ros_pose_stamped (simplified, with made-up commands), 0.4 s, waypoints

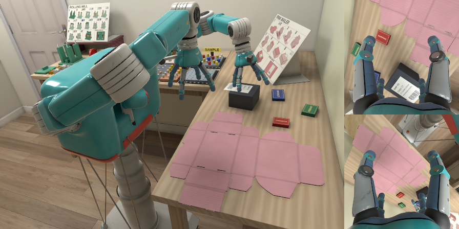R 355 7 265, 0 0 -100, 0 100 0, 126, tips 0 -73 123, 72 0 123, 0 72 123, -72 0 123. L 492 274 161, 26 -18 -95, -35 -93 8, 126, tips 0 73 123, 73 0 123, 0 -73 123, -73 0 123. Base. Camera 647 -653 609, -42 74 -52, 90 43 -11
right_pose: {position: {x: 0.3546, y: 0.0066, z: 0.2646}, orientation: {x: 0.000, y: -1.000, z: 0.000, w: 0.001}}
right_gripper: {position: 0.1261}
right_thumb: {thumb_x: 0.0000, thumb_y: -0.0726, thumb_z: 0.1232}
right_index: {index_x: 0.0724, index_y: 0.0000, index_z: 0.1233}
right_middle: {middle_x: 0.0000, middle_y: 0.0724, middle_z: 0.1233}
right_ring: {ring_x: -0.0724, ring_y: 0.0000, ring_z: 0.1233}
left_pose: {position: {x: 0.4916, y: 0.2741, z: 0.1614}, orientation: {x: 0.973, y: -0.171, z: 0.144, w: 0.065}}
left_gripper: {position: 0.1261}
left_thumb: {thumb_x: 0.0000, thumb_y: 0.0727, thumb_z: 0.1231}
left_index: {index_x: 0.0728, index_y: 0.0000, index_z: 0.1231}
left_middle: {middle_x: 0.0000, middle_y: -0.0728, middle_z: 0.1231}
left_ring: {ring_x: -0.0728, ring_y: 0.0000, ring_z: 0.1231}
base: {forward: 0.0000, left: 0.0000, turn_left: 0.000}

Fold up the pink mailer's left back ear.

right_pose: {position: {x: 0.3544, y: 0.0067, z: 0.2648}, orientation: {x: 0.000, y: -1.000, z: 0.000, w: 0.001}}
left_pose: {position: {x: 0.4998, y: 0.2579, z: 0.1646}, orientation: {x: 0.967, y: -0.201, z: 0.152, w: 0.038}}
base: {forward: -0.0001, left: 0.0000, turn_left: 0.000}
